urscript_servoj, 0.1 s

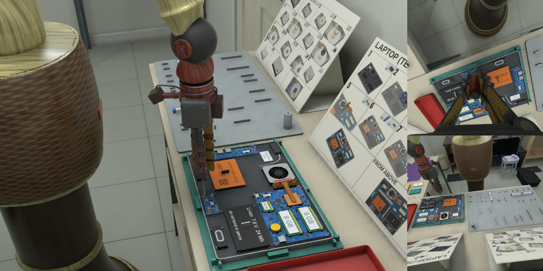R joints 33 20 45 96 1 19 -21, 432 -262 956, 1 0 -100, 23 97 0, 16. Torso joints 409. Camera 384 -1005 1539, 6 82 -56, 99 -10 -5
servoj([0.5809, 0.3408, 0.7839, 1.6731, 0.0126, 0.3323, -0.3618])
rq_move(224)
set_torso([0.409])

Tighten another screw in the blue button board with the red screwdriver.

servoj([0.5826, 0.3334, 0.7790, 1.6766, 0.0113, 0.3421, -0.3674])
rq_move(255)
